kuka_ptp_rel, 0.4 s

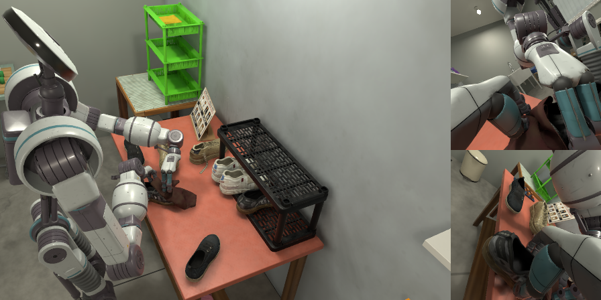R joints 22 12 -67 111 -6 -72 10, 388 198 55, 26 -17 -95, 55 84 0, 73, tips 23 11 154, 30 104 155, 6 105 155. L joints 33 43 -47 91 111 -81 -95, 449 128 91, -20 -39 -90, 43 79 -44, 0, tips 19 -40 153, 33 -60 154, 7 -61 154. Torso joints 561. Base. Camera -20 -1189 1399, 40 69 -61, 88 -46 7

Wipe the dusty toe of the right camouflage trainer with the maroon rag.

R: PTP_REL {A1 -0.06, A2 -0.09, A3 -0.11, A4 0.03, A5 -0.22, A6 -0.12, A7 0.04}
R: GRIP(57.6)
L: PTP_REL {A1 0.18, A2 -0.57, A3 0.02, A4 0.06, A5 -0.36, A6 0.10, A7 0.50}
